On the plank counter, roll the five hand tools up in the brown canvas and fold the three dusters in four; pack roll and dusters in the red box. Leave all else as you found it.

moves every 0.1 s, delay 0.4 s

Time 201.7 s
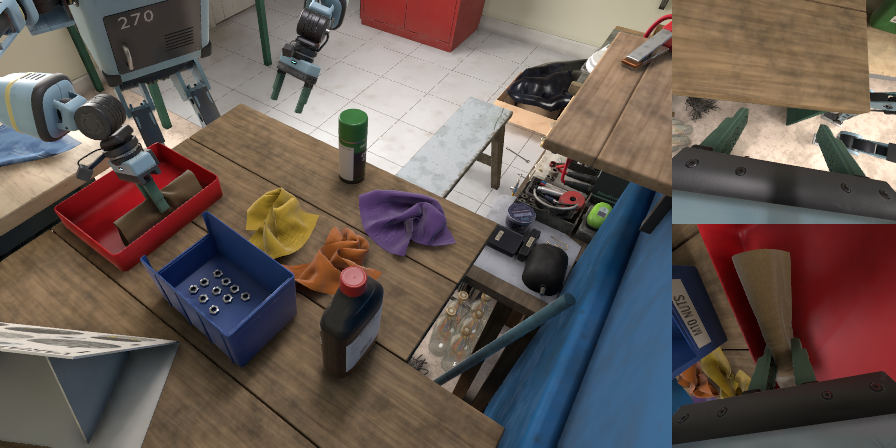C549 R404679416531592476427539556019e313614445 L463682517462583459427500568088e503622613

R500504500496500495500
R500504500496500495500e492501501
R500504500496500494500
R500503500495500494500
R499504501495500494500
R499503501495500494500
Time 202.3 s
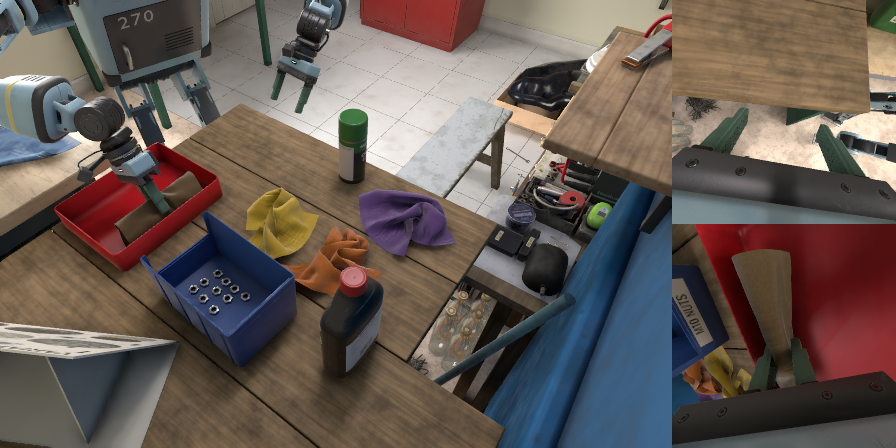C549 R404680416536589473429545554019e311615445 L463682517462583459427500568088e503622613

R499503501496500494500
R498502501496500494500
R497503501495500494500
R498502502495500494500
R497502502496500494500
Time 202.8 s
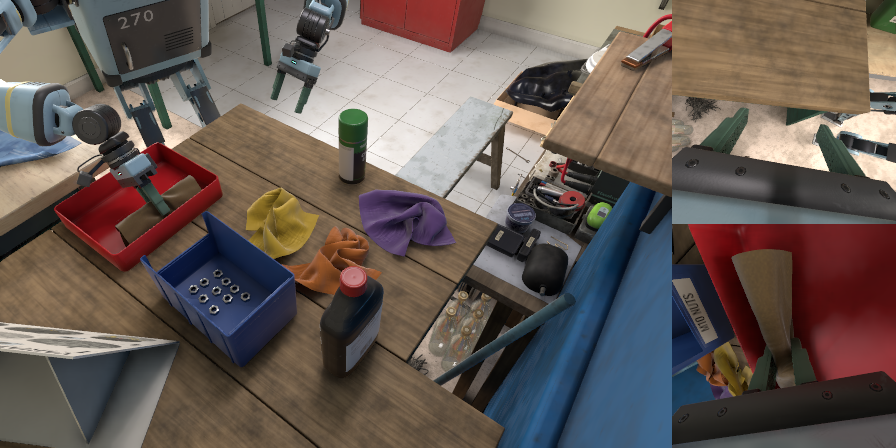C549 R404682416545583466434557550019e306617446 L463682517462583459427500568088e503622613

R497502502496500494500
R497502502496500494500
R497502503496500495500
R497501503497500496500
R497501502497500497500
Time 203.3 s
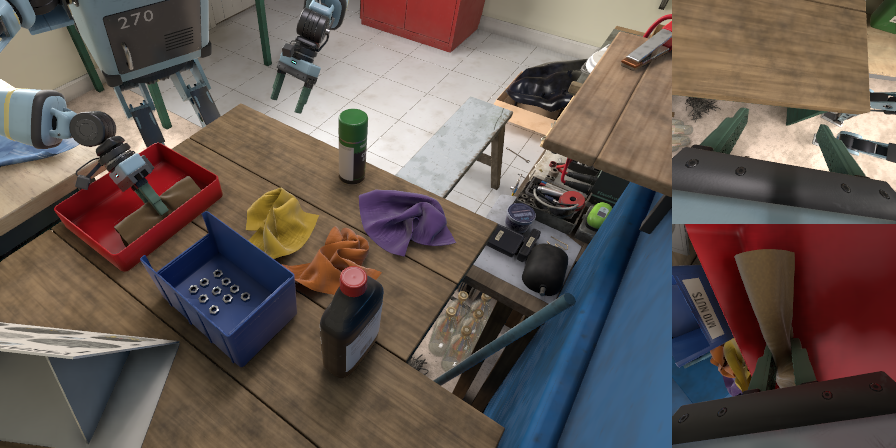C549 R402683417554574459441567545019e300621448 L463682517462583459427500568088e503622613

R498500501498500497500
hold
hold
hold
R500500500500500500510
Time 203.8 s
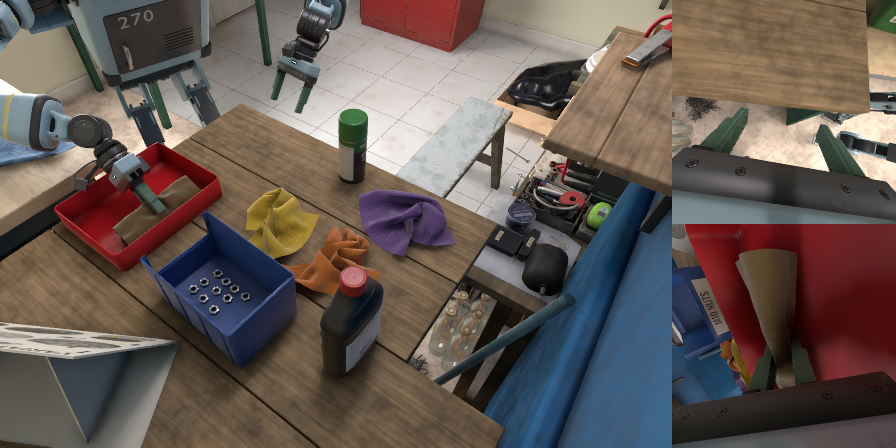C549 R401684418559567455447574540019e295624450 L463682517462583459427500568088e503622613

R501500499500500500505
R501499499500500500510
R502498499
R502497499500500500516
R502497499
R501498499500500501504
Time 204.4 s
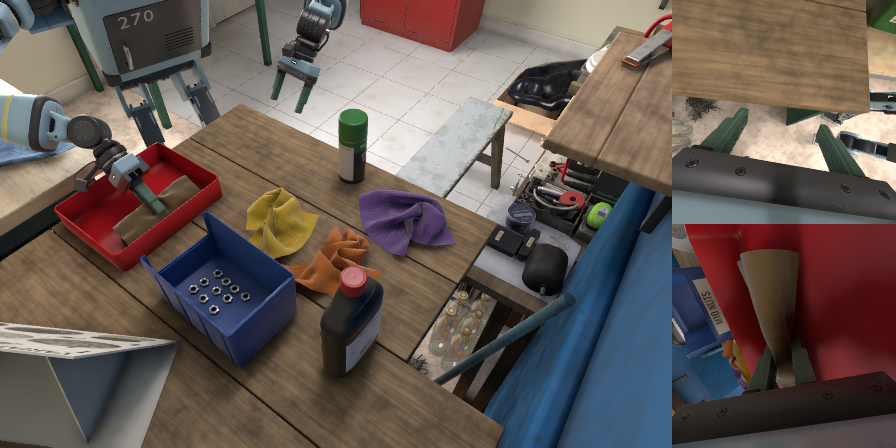C549 R401684418560566455448575540019e295625450 L463682517462583459427500568088e503622613

R501497498
R502498499
hold
R501499500
hold
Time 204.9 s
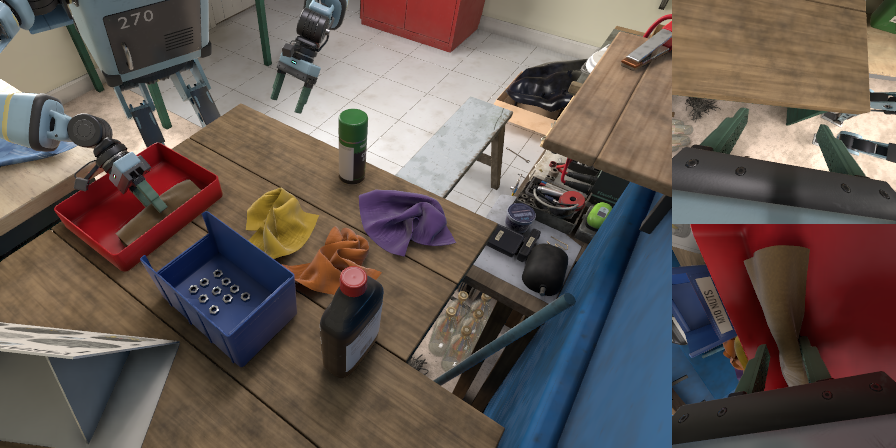C549 R402683417560566455447575540039e296624450 L463682517462583459427500568088e503622613

hold
hold
hold
R496498502
R493496504500500499500
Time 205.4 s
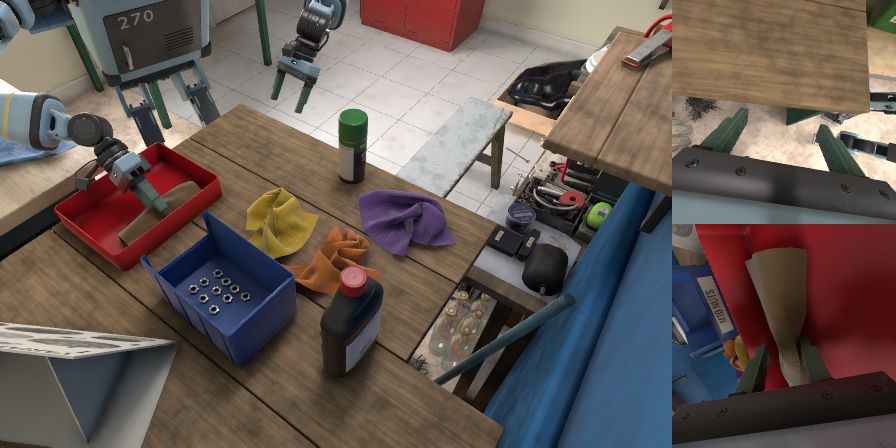C549 R402682417559567455447575540039e296624449 L463682517462583459427500568088e503622613

R490494506
R489493508500500500503e487494503
R490490508e489490502
R491488507501500501500
R492487506502500502500
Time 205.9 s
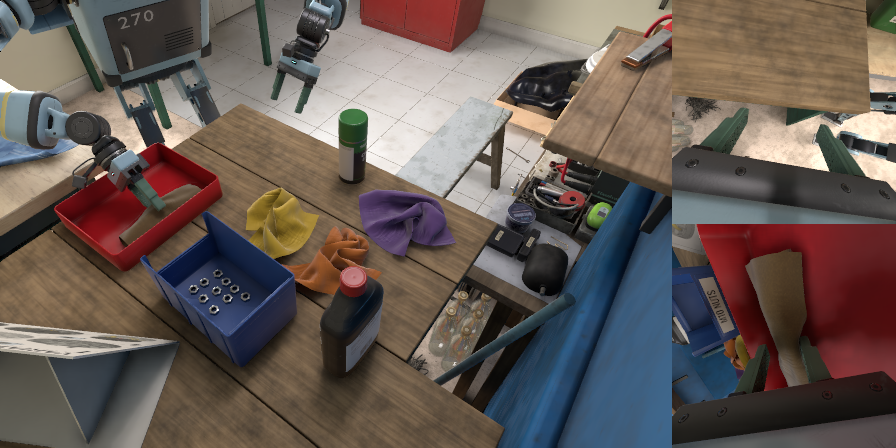C549 R401681418560566455447575540039e294624450 L463682517462583459427500568088e503622613

R493487506502500503503
R494487504503500504500
R496488504504500506504
R497488503505500507500
R498489503506500508500
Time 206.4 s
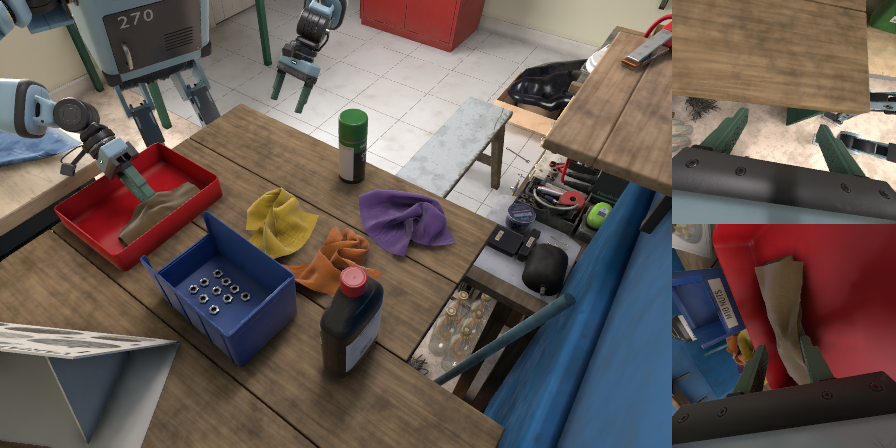C549 R396676422559567456446574541042e289619451 L463682517462583459427500568088e503622613

R498489502507500509500
R499489501507500509506
R500488501507500509500
R500488502507500509503
R500488501507500509500
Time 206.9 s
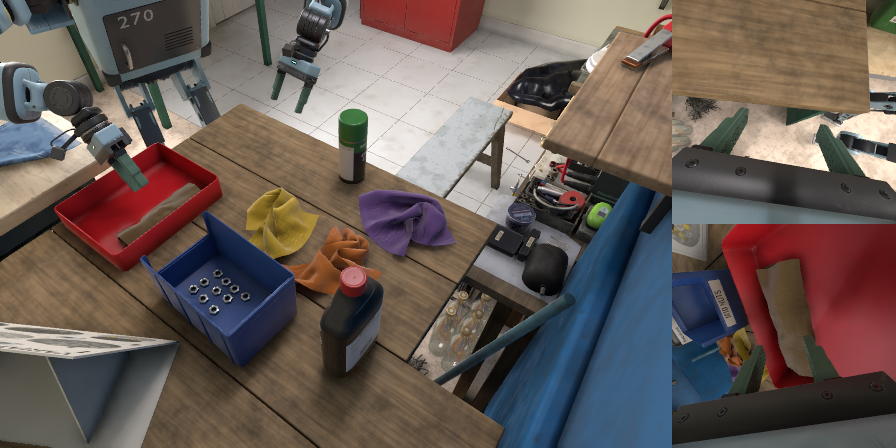C549 R393669424551577461439564547049e289614450 L463682517462583459427500568088e503622613

R501487500506500509504
R502487500506500509500
R502487500507500509500e517487496
R502488500506500508500
R502489500505500507504
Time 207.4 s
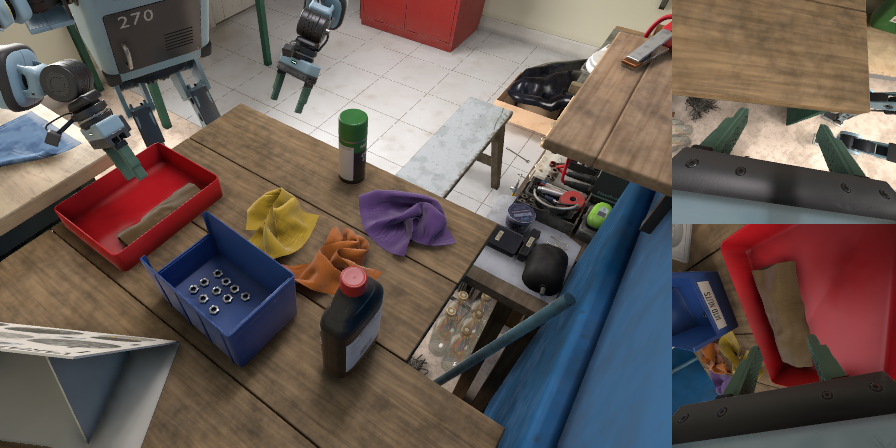C549 R393663424537588472430547554058e296608447 L463682517462583459427500568088e503622613

R501493500504500505500
R501494500503500503500
hold
R500499500500500501500
hold
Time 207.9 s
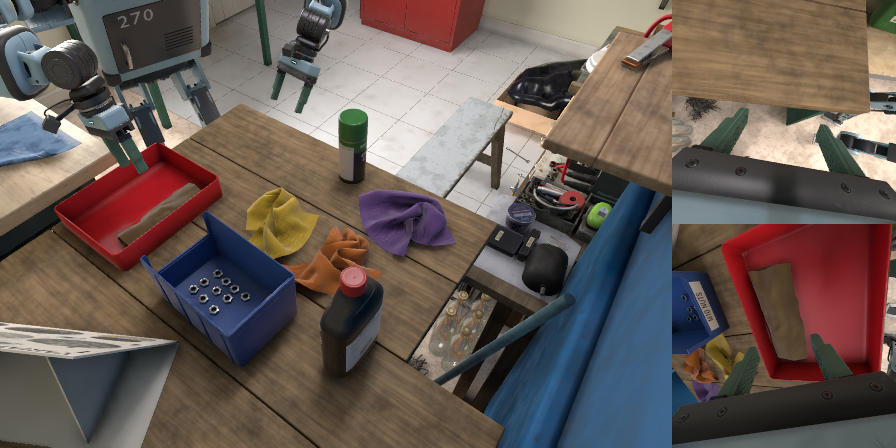C549 R394656424523596482424529558066e305602445 L463682517462583459427500568088e503622613

hold
R502498505503501500497 L503491500502503498497
R503495511505502500495 L506481500504506495490
R504493516507504499500 L508472499505509493500
R505492519509505499496 L510467500507511492494
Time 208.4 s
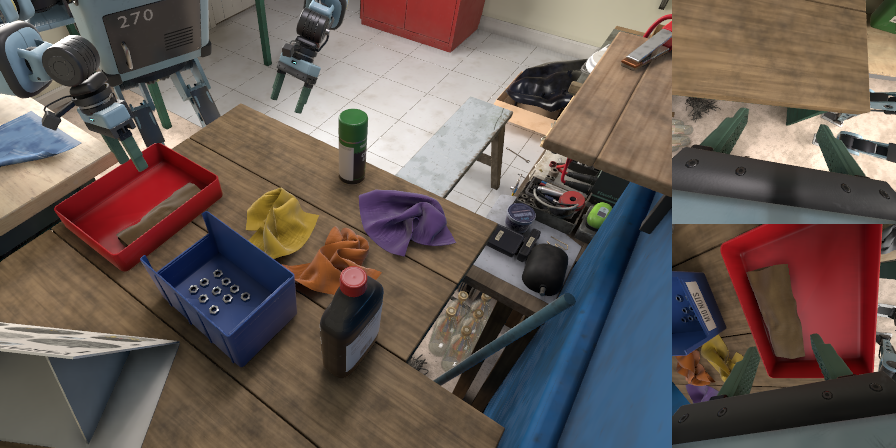C549 R394655424520597485423525559066e307602445 L462682517462583459427500568088e503622613

R506492520510505499500 L511465500508512491500e505482480
R506493520510505499500 L513465499507512491493
R507493521510505499500 L515467497507512491500
R510494524510506497496e503497500 L518470495506512491495
R514497529510506494500 L520474493504513492500
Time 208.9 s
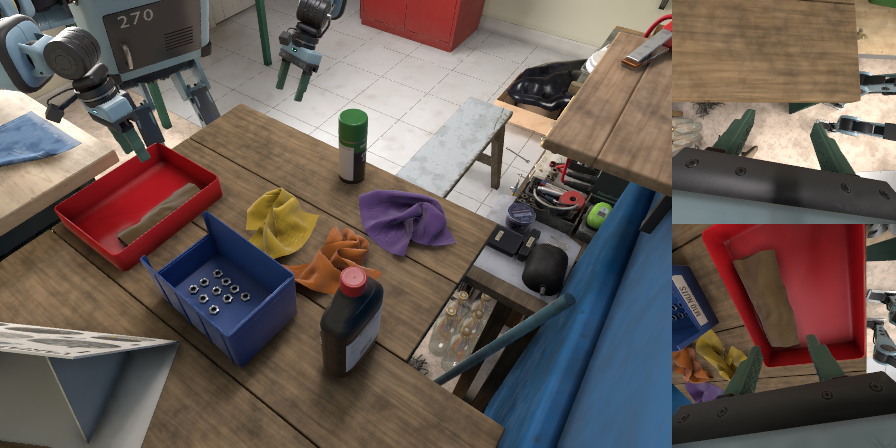C549 R396652431520598494426520565057e308601445 L466671517465589470436501577072e504618608

R517498532510507490500 L521477492502513493495
R519500534510507488500 L523480491502513493500
R520500534510507488496 L526481489502513493494
R520501535510507488500 L527481488501513493500
R520500535510507488500 L528482488501513494495
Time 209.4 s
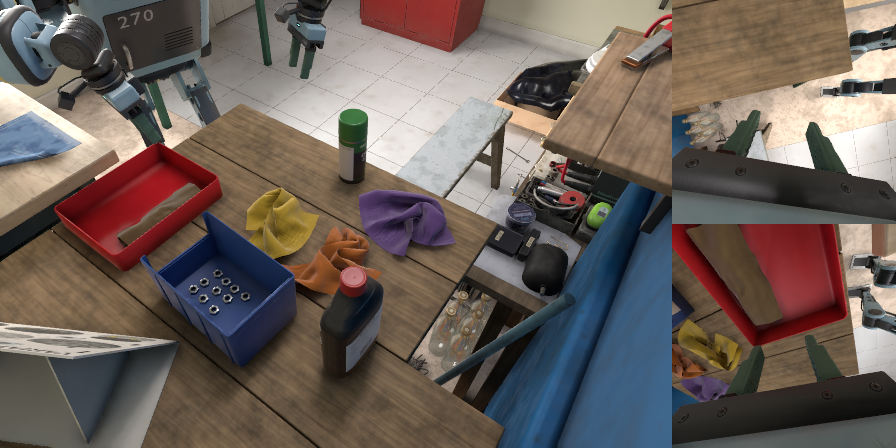C549 R401649443526596509435511575053e310601445 L475654515476596486455501589060e505609597

R519500534510507488500 L528482489501513494500
R520500533510507488497e501509500 L527482489501513493495
R520500534510507488500 L527482488501513493500e496485482
R519500533509506489500 L527483488502513493496
R517500530508506490500 L525483489501512494500
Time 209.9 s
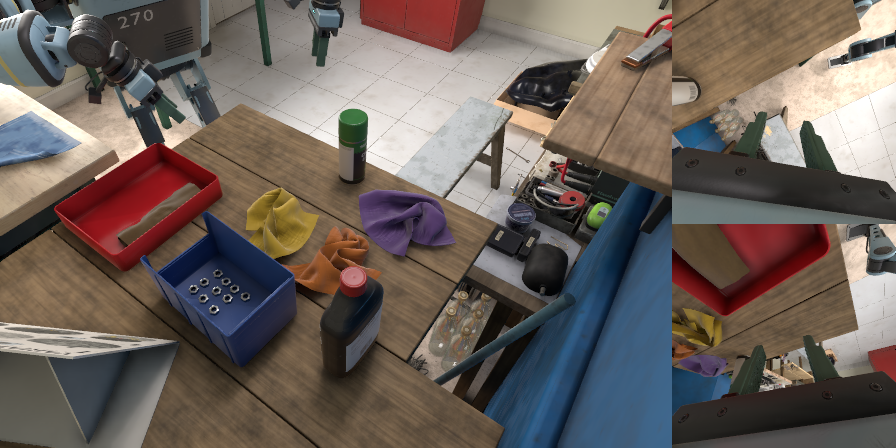C549 R412649462547586521448509585049e309607445 L489644509485599494478502598044e504604588

R515500525508505491500 L521487491501510495500
R512499519506504492500 L516490493500507496500
R508499513504503495497 L511493495500505497500
R504500507 L506496497500503498500
R501500503501500499500
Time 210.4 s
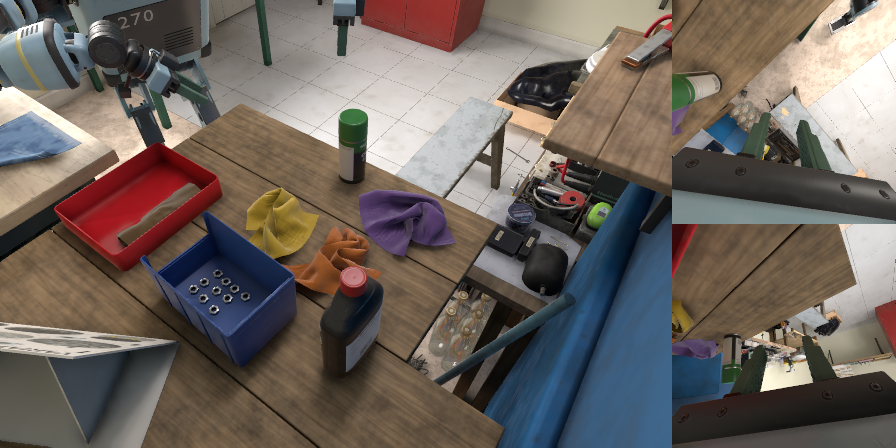C549 R422649479567570527460503592046e311613445 L503634503495600499503501600035e502598579

R500500500500500499500
hold
R500500500
hold
hold
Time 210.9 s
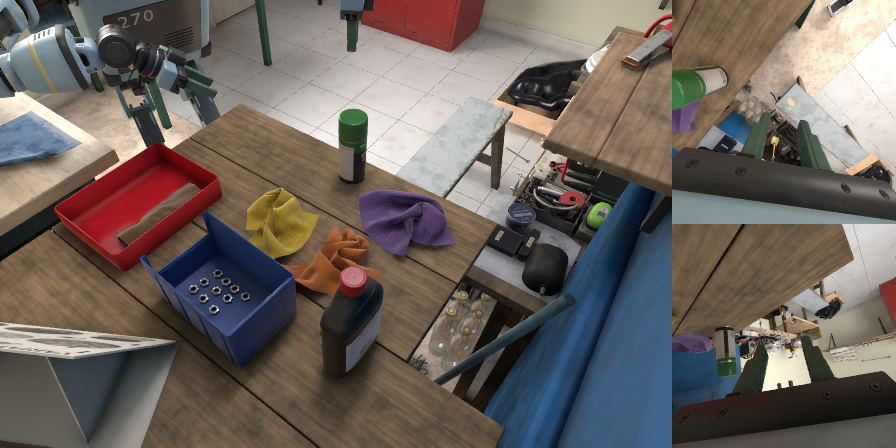C549 R426649485573562528464500593043e313616445 L508631501500600500511500599035e501596575

B500501499
B499504495
B498509489
L501500501 B497515482
B497519477
B496524472
B495527467
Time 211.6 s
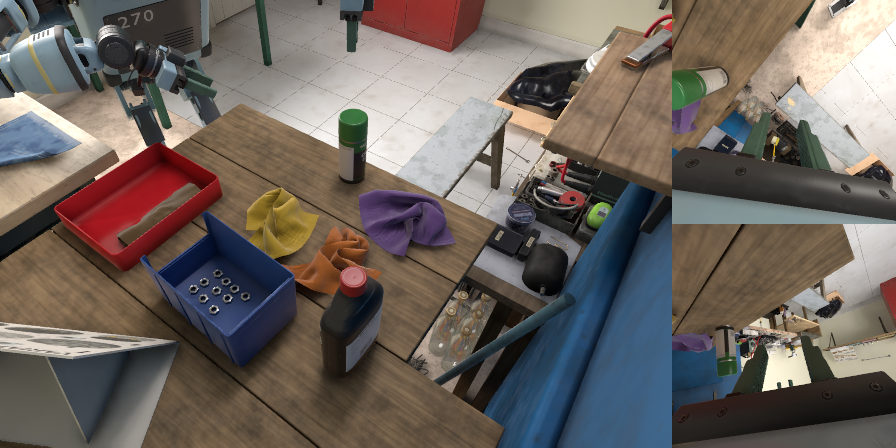C549 R425649485573562528465500594043e312617446 L508631500500600500512500599035e501596575

B495531463
B495533460
B494535457
B494537456
B494538454
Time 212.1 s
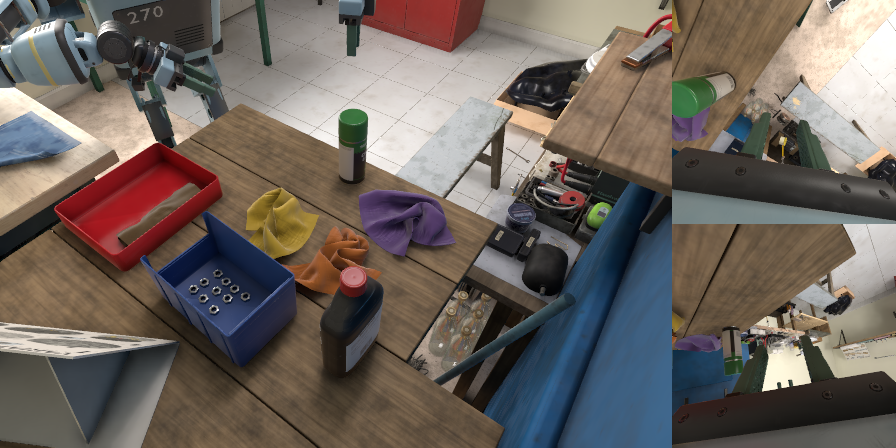C549 R425649487576562521473500596043e308617458 L508631495500600500521500598035e508596570

B494538454
B494537455
B494536457
B495534459
B495531462
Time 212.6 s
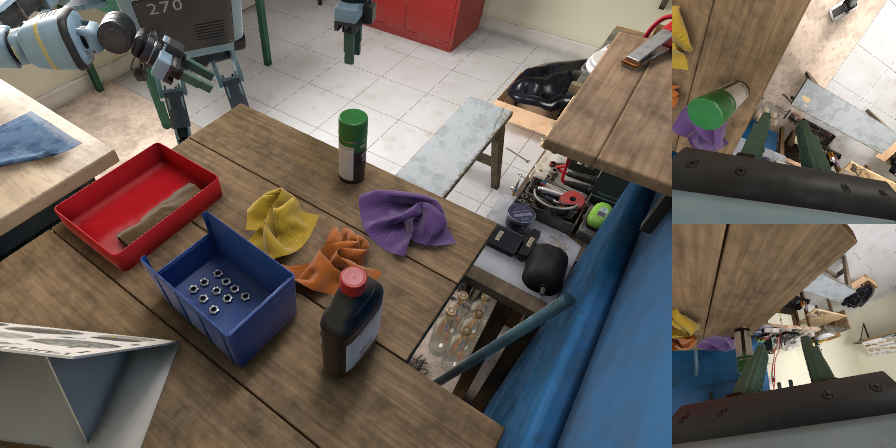C549 R424648492578562508489500599043e304617481 L508631485500600500536500593035e520596559

B495528466
B495525470
B496520475
B497516481
B498511487
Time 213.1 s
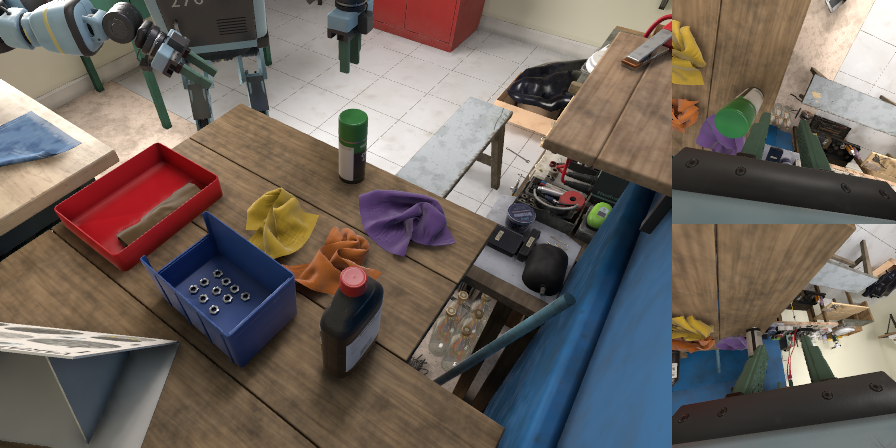C549 R424648496578562496505500600043e304617504 L506631476500600500550500586035e529596547

B499506492
B500503496
B500504495
B500509489
B500514481
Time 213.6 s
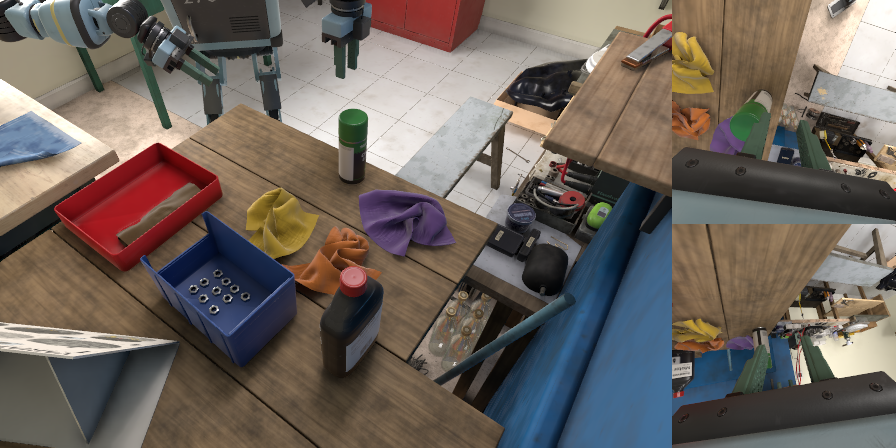C549 R424648498578562489514500599043e305617517 L504631472500600500558500582035e533596541

B500520475
B500524470
B500528464
B500531460
B500533457
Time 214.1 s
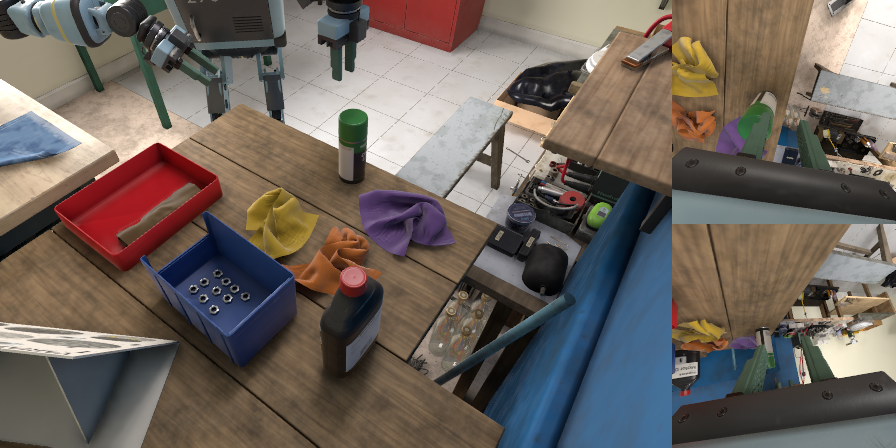C549 R423648498577562486517500599043e306617521 L502631469500600500561500580035e534596536

B500535454
B500537453
B500538452
B501537452
B501536453
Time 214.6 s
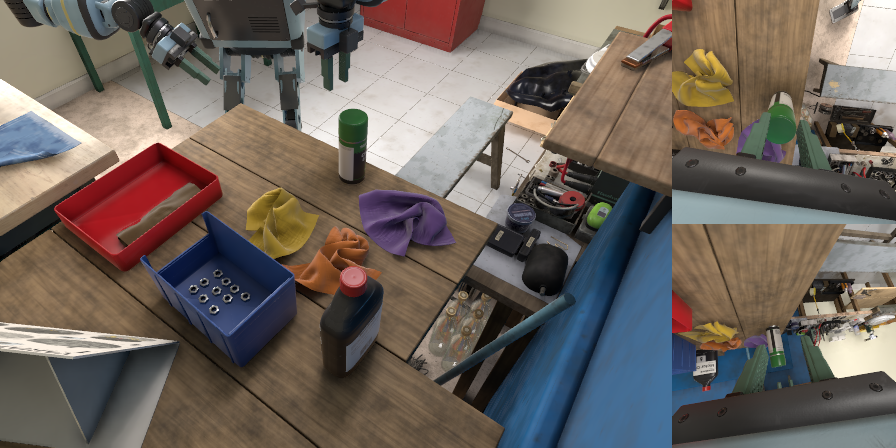C549 R424648498575562476530500595043e310617538 L498631459500600500571500571035e539596522

B500534455
B500532459
B500529462
B500525467
B500521472
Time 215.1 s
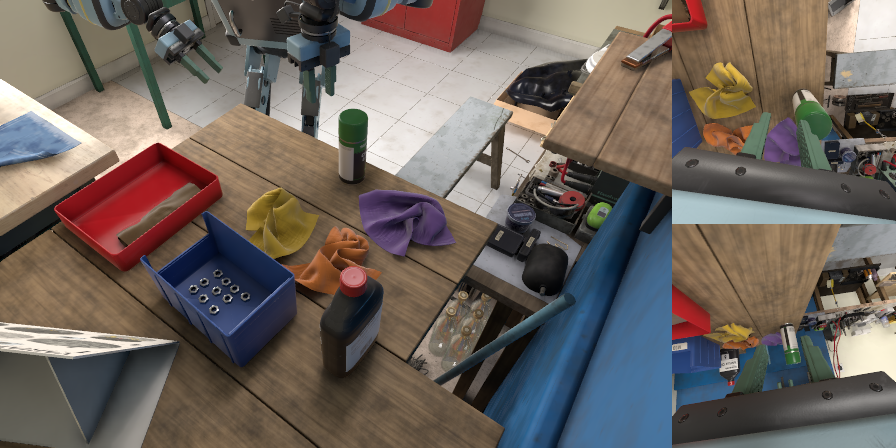C549 R424648499569562463547500588043e319617558 L489631447500600500582500557035e541596502

B500517478
B500512484
B500507491
hold
hold
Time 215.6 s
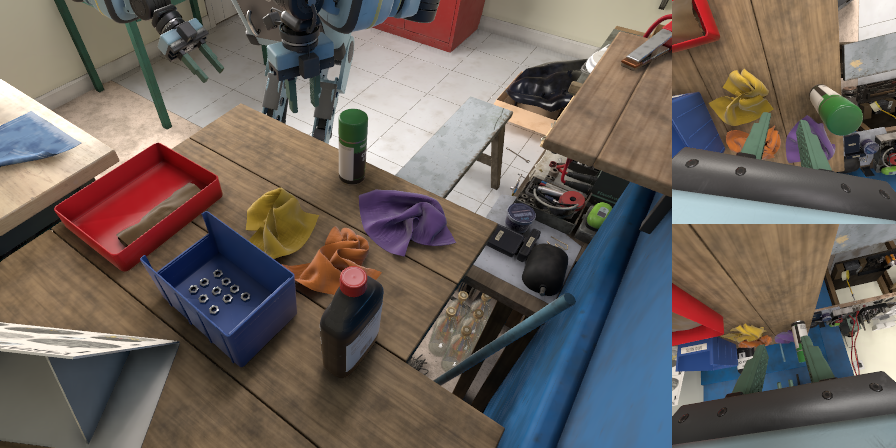C549 R424648500564562454558500581043e328617572 L482631439500600500589500545035e540596487

hold
hold
hold
hold
Le501490501
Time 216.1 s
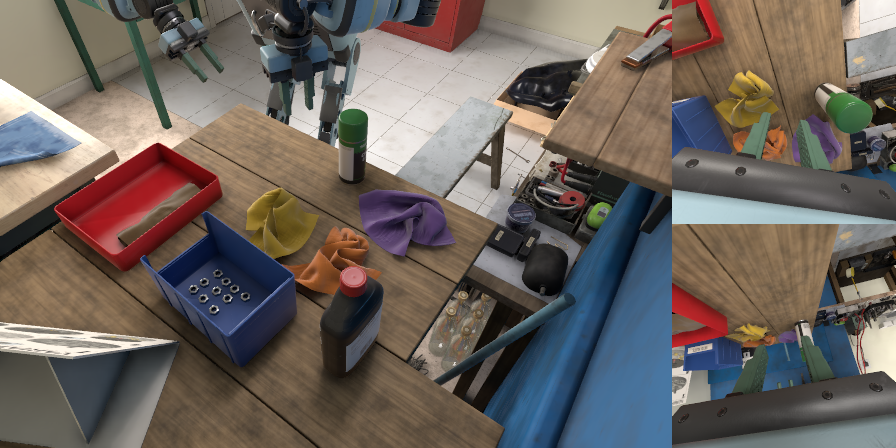C549 R423649500562562452561500579043e330617575 L480631438500600500590500543035e539596483

Le503483503
Re500498500 L500499500e502480504
Le502480505
Le500482504
Le500481505
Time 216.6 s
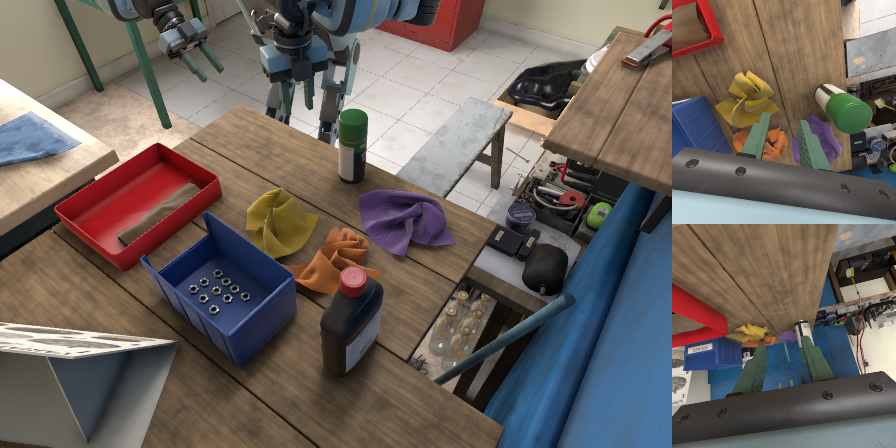C549 R423649500562562452561500579043e330617575 L480631438500600500591500542035e540594483

L499500501e498480505
Le497480505
Le497483505
Le496481506
Le494481506
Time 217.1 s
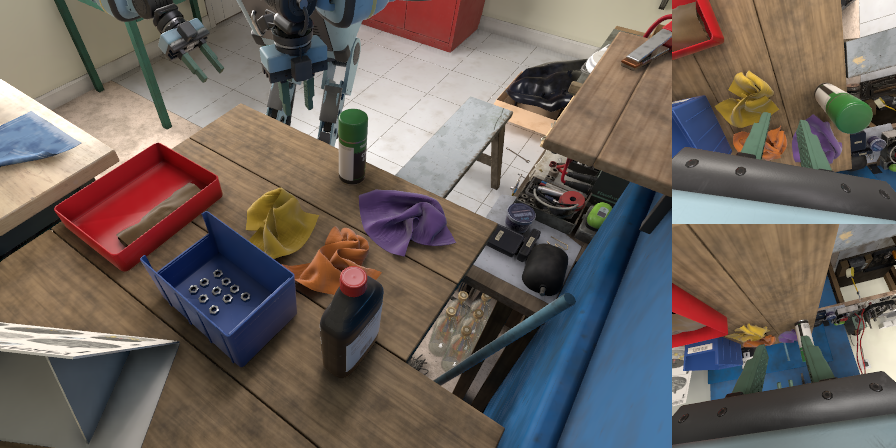C549 R423648500562562452561500579043e330616575 L480631438500600500590500543035e540584485

Le494482506
hold
hold
hold
hold
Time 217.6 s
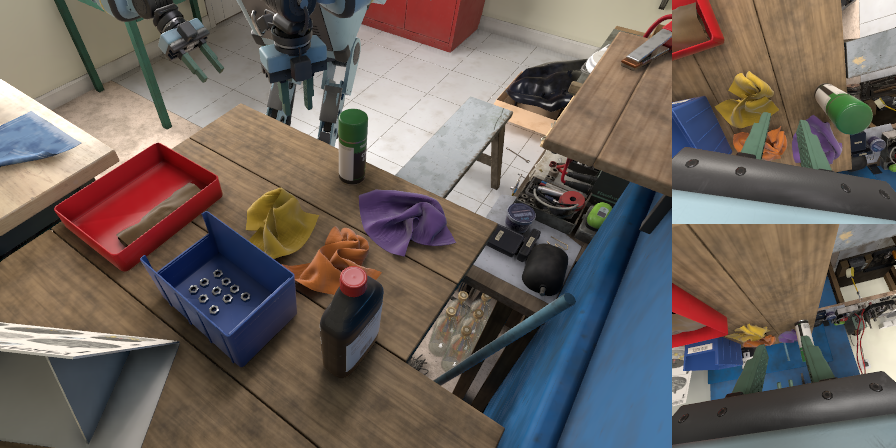C549 R423648500562562452561500579043e330616575 L480631438500600500590500543035e538574489

hold
L502508494
L505517488500500500497e499515493
L507526482e498521491
L508530479500499500500e495521491
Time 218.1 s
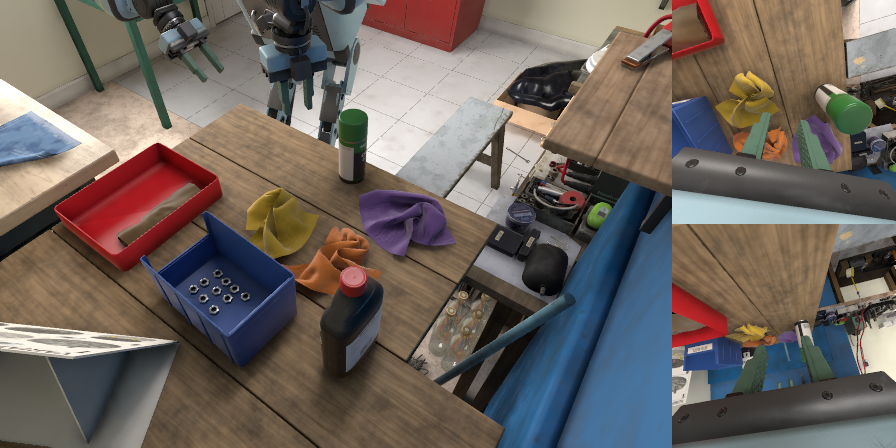C549 R423649500562562452561500579043e330616575 L480631438500600500590500543035e537571489

L507532478e491518492
L506533479500499500500
L505535482
L504537485
L503537487
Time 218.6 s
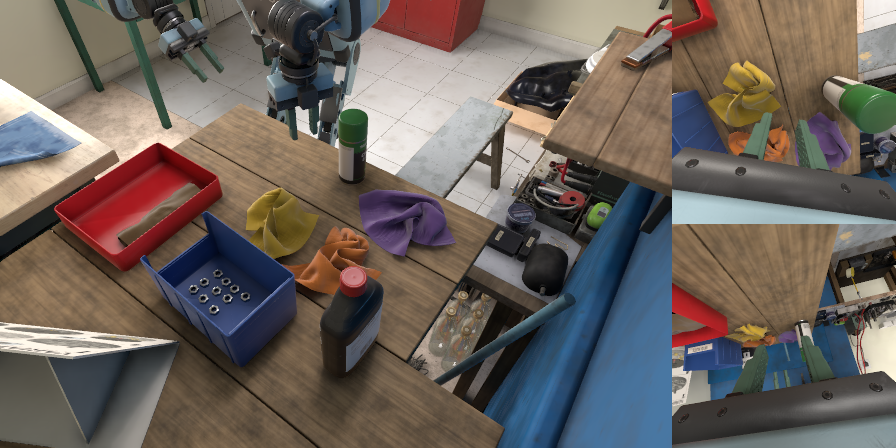C549 R423649500562562452561500579043e330616575 L483643430500600501590500543032e536579486

L501537490
L500534492e490518496
L500530494e490514497
L500522495
L500516497
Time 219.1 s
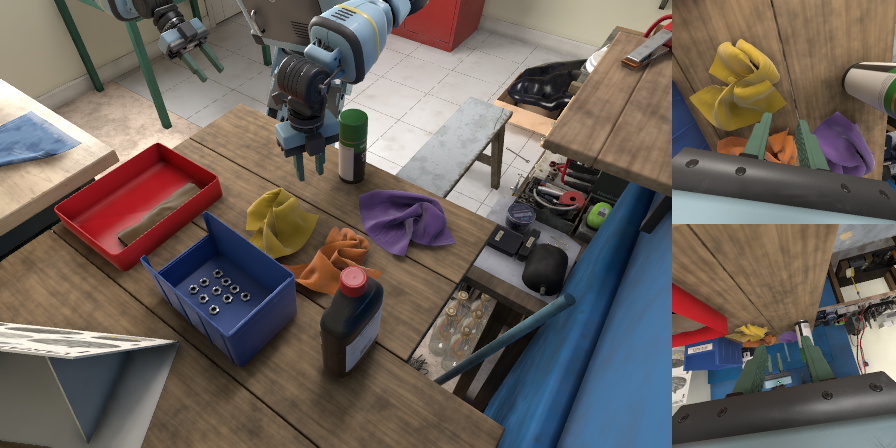C549 R423649500562562452561500579043e330616575 L485662421500600501590500544032e531591482

L500508498
hold
hold
hold
L501505500500499500500
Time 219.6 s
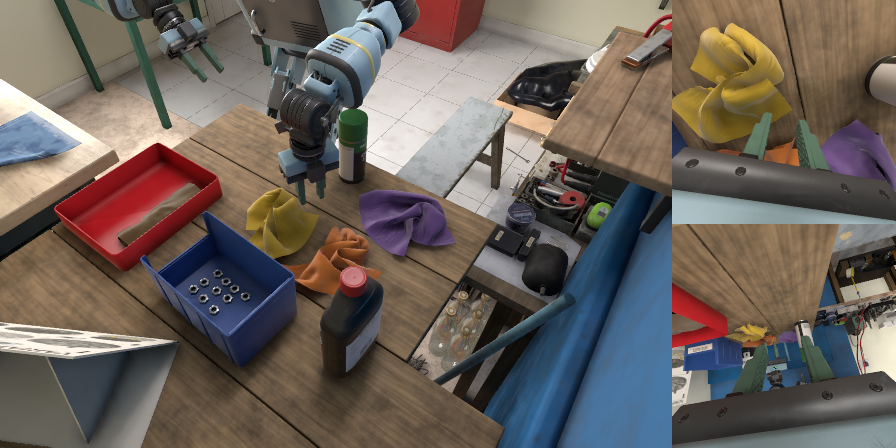C549 R423649500562562452561500579043e330616575 L485675419500600501590500544032e526599480

L501511500500498500500
L501518499500498500500
L501520499499498500500
L502520500499497500500
L501517500
L501513499500498500500
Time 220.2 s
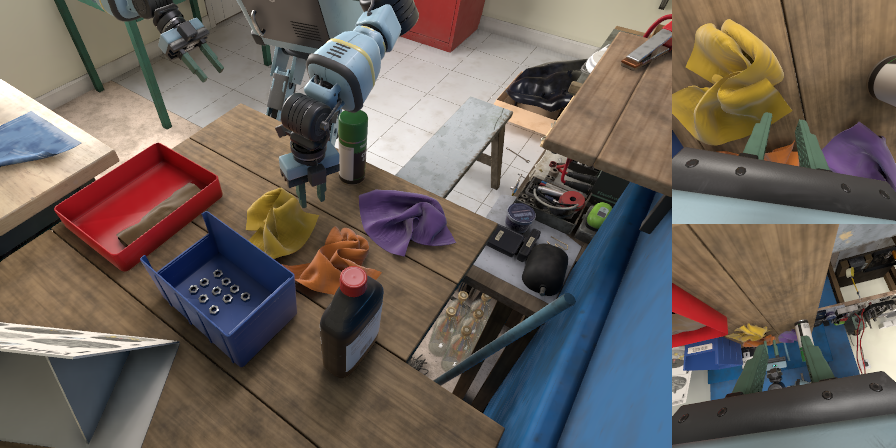C549 R423648500562562452561500579043e330616575 L485677418500600500589500545032e526600480

L500508500
L500504500
hold
hold
hold
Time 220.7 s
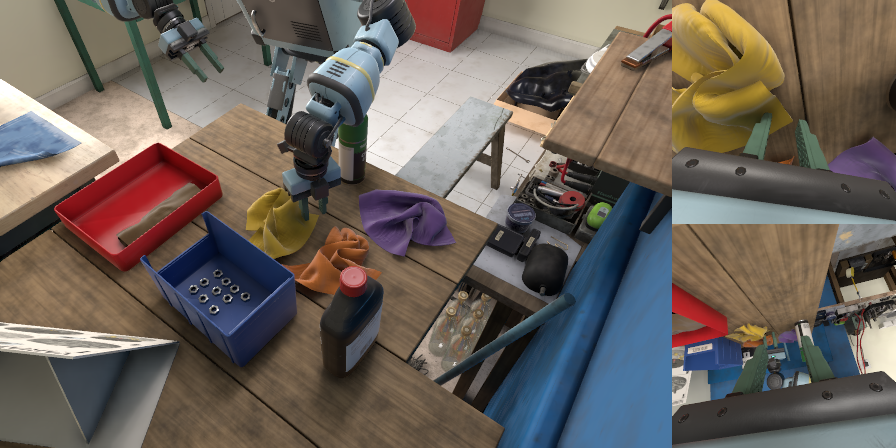C549 R423648500562562452561500579043e330616575 L486687418500600500587500549032e525606480

L500501500
L500502500
L500503500
L500503500
L500503500
L500503500
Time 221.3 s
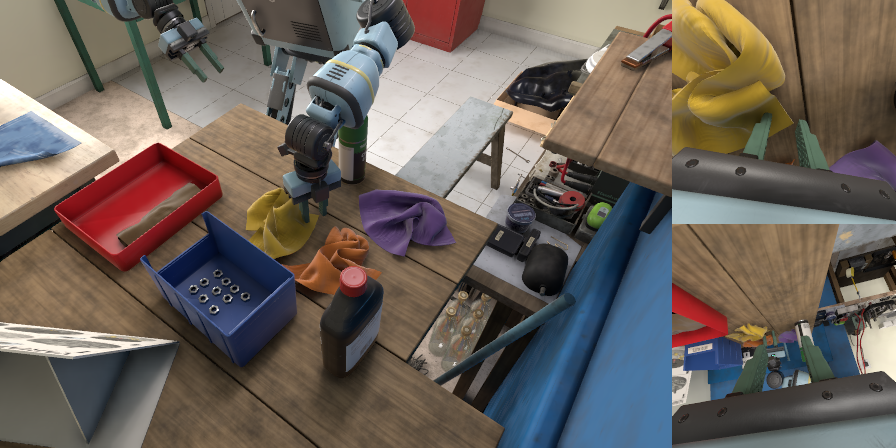C549 R423648500562562452561500579043e330616575 L486688418500600500587500549032e525607480

L500503500500500500495
hold
hold
hold
L502503501501500499494
L503503501
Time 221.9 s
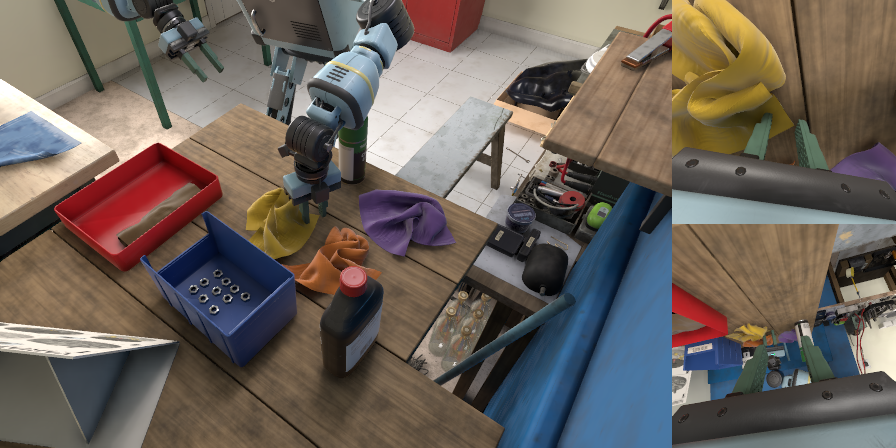C549 R423648500562562452561500579043e330616575 L486689418499600499587501549027e524607480

L504503502500500499495
L504503503
L504504503501500500494
L504503502501500500500
L505503502500500499497
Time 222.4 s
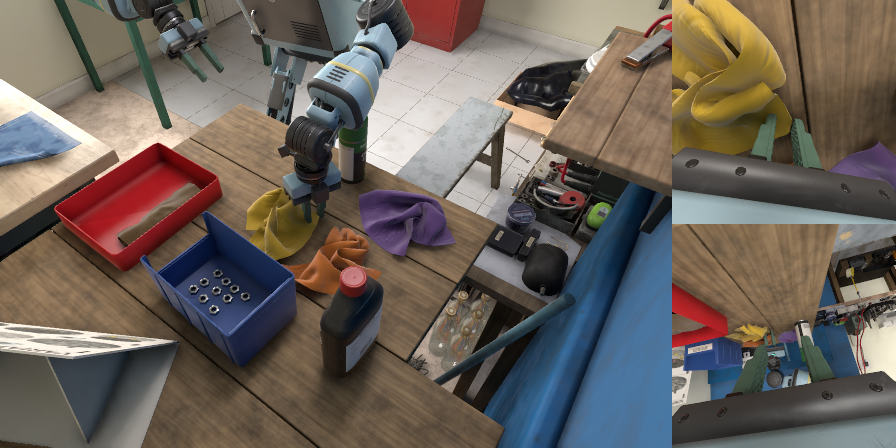C549 R423649500562562452561500579043e330616575 L486689418500600500587501549016e524608480

L505503502500500499500
L505504502501500499495
L504503502
L504504503
L505504503500500500500
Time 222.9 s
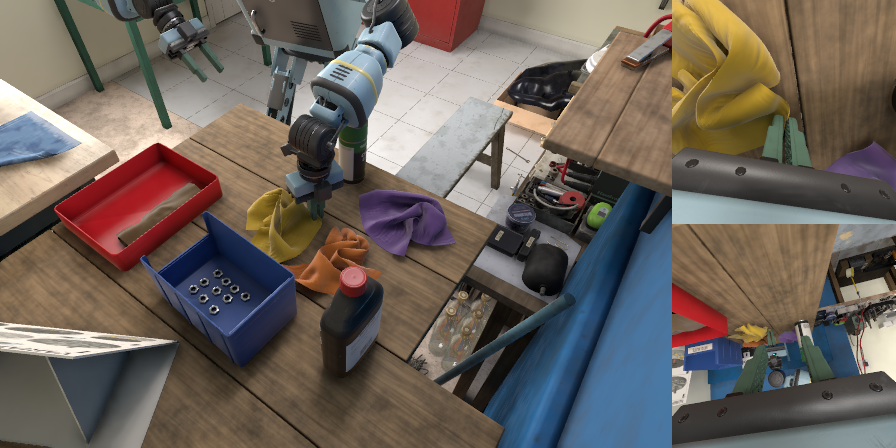C549 R423648500562562452561500579043e330616575 L487689419500600499587501549006e527607480

hold
L503503501
L502503501
hold
hold
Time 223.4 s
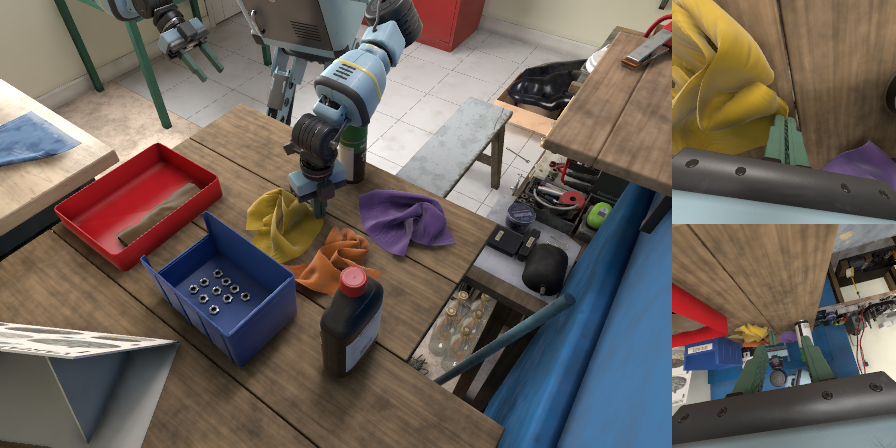C549 R423648500562562452561500579043e330616575 L489689420499600499587501549002e529606480

L499492500
L497483500
L494471499
L493465500
L492461500501501500500e497479501
L492462501501500499500
L491462503501499499500
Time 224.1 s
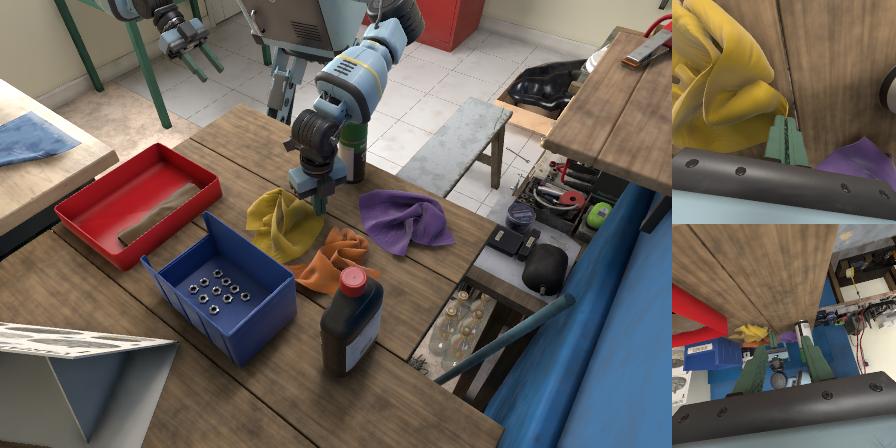C549 R423649500562562452561500579043e330616575 L489685420500600499587500549002e530604481

L491463505501498500500
L491462507500496500500
L491462510500495500500e501478504
L491464511500495500500e502477506
L490464512500495500500e500479505
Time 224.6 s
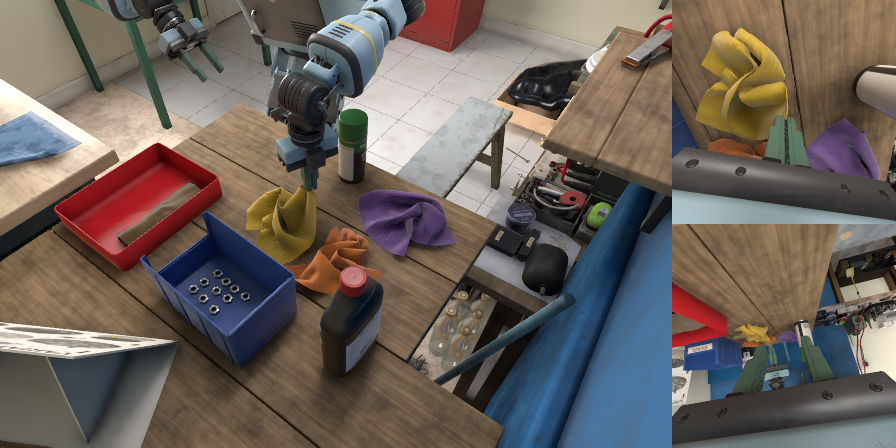C549 R423648500562562452561500579043e330616575 L484665420501600500587499549002e529594481

L490465512501494500500e500482506
L490465514501494500500e499481506
L489466517500495500500
L488468520500495500500
L488471522500494500500
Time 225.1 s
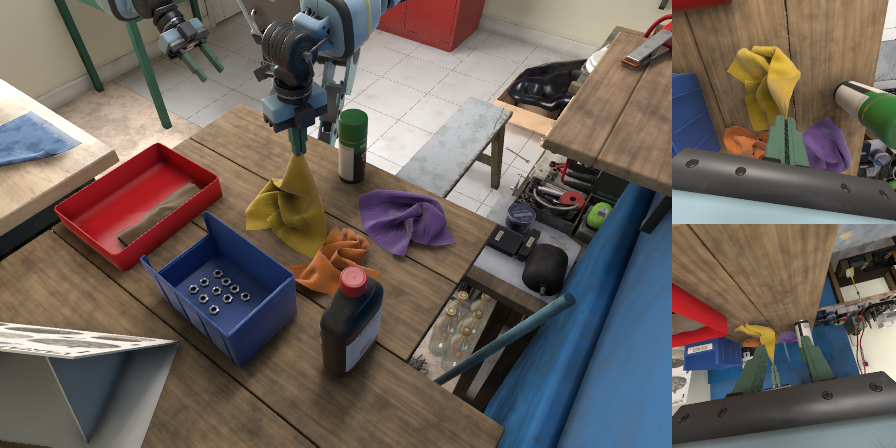C549 R423649500562562452561500579043e330616575 L479645425500600500582500557002e530583484

L488473525501493500500
L487476528501494500500
L487479530500494500500e502481509
L486482532500494500500
L486482532500494500500e503490506
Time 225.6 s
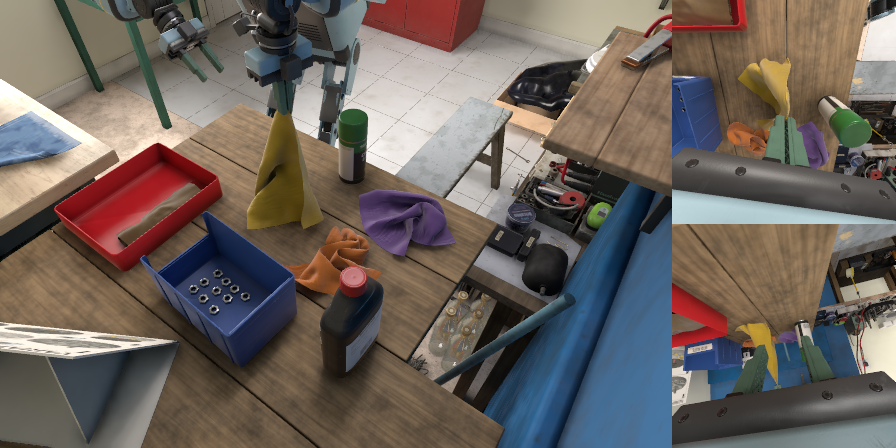C549 R423648500562562452561500579043e330616575 L473628435500600500576500565002e530573487

L486483533501494500500e502495503
L487483532501494500500
L488485529500495500500
L490487525500496500500
L492490519501496500500
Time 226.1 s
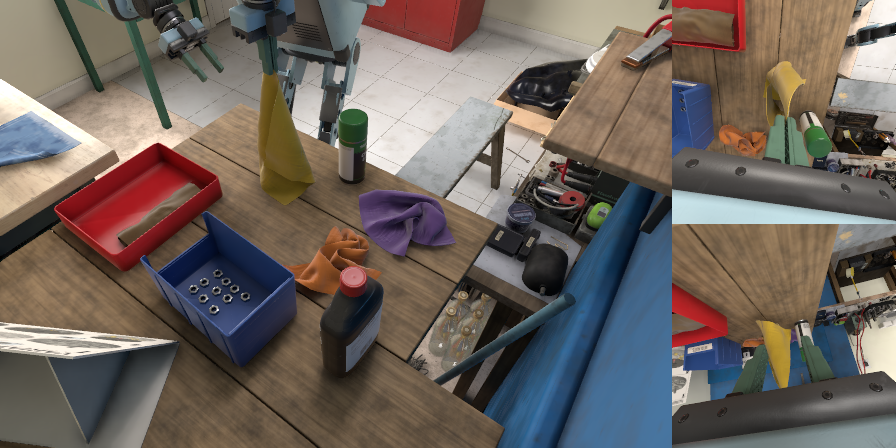C549 R423648500562562452561500579043e330616575 L466616451500600500568500573002e532565491

L494494513
L497497507500499500500
hold
hold
hold
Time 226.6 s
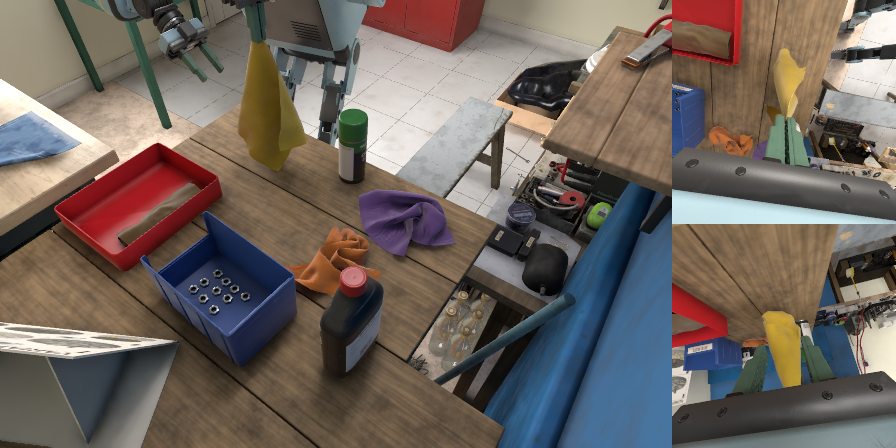C549 R423648500562562452561500579043e330616575 L460609466500600500561500579002e532561494

hold
hold
hold
hold
hold
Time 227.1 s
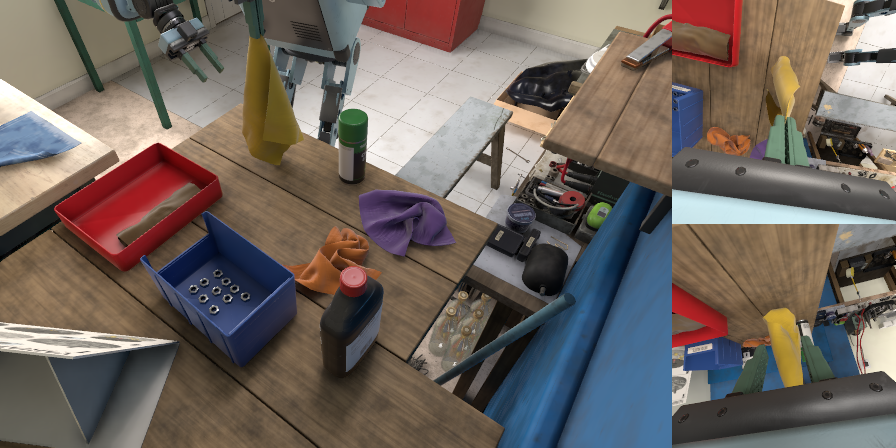C549 R423648500562562452561500579043e330616575 L459608467500600500560500580002e532560494

hold
hold
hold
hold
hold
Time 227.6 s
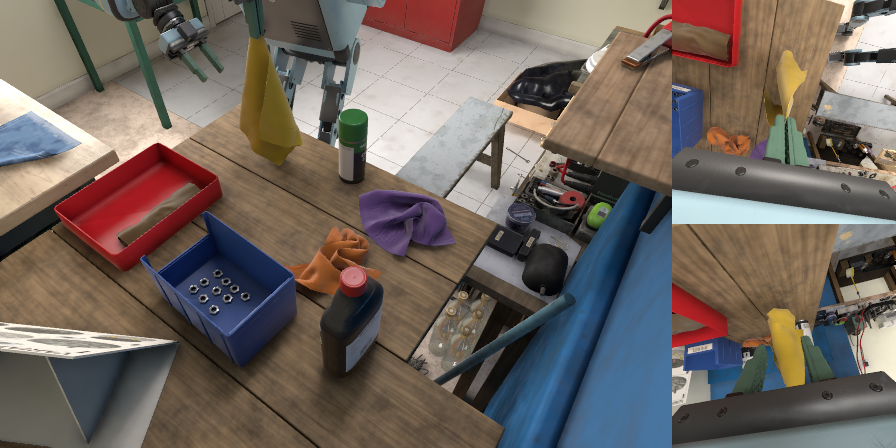C549 R423648500562562452561500579043e330616575 L459608467500600500560499580002e532560494

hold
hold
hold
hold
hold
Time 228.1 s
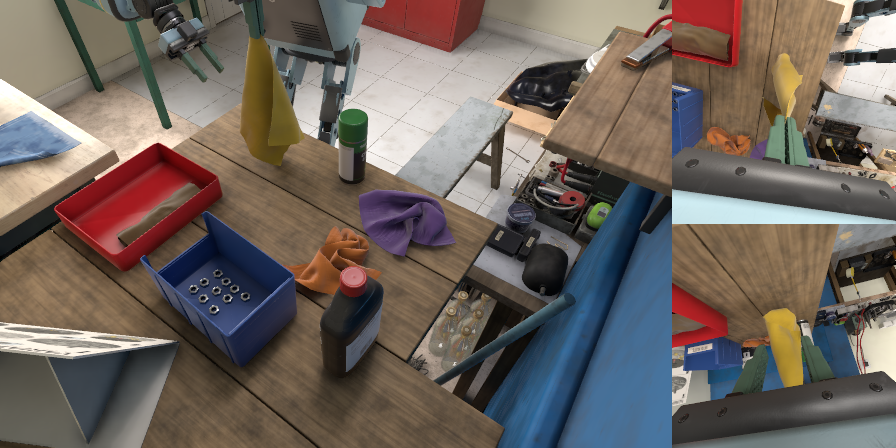C549 R423648500562562452561500579043e330616575 L459608467500600500560499580002e532560494

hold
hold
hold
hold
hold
